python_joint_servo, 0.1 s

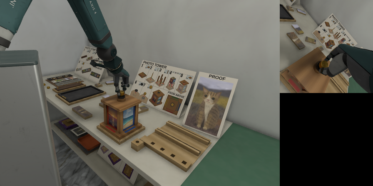R joints 61 23 125 -5 -1, 311 -428 209, -2 1 -100, 50 -87 -1, 13, tips 15 26 125, 16 65 125, 7 44 70. Torso joints 775. Base. Camera -406 -129 535, 80 -45 -39, -47 -88 5
arm.servo_j([1.069, 0.406, 2.185, -0.081, -0.021])
arm.gripper.move(0.013)
arm.move_thumb(0.015, 0.026, 0.125)
arm.move_index(0.016, 0.065, 0.125)
arm.move_middle(0.007, 0.044, 0.070)
torso.move(0.775)
base.move(0.000, 0.000, 0.000)

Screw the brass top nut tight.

arm.servo_j([1.070, 0.405, 2.185, -0.079, -0.022])
arm.gripper.move(0.019)
arm.move_thumb(0.015, 0.022, 0.125)
arm.move_index(0.016, 0.070, 0.125)
arm.move_middle(0.007, 0.044, 0.069)
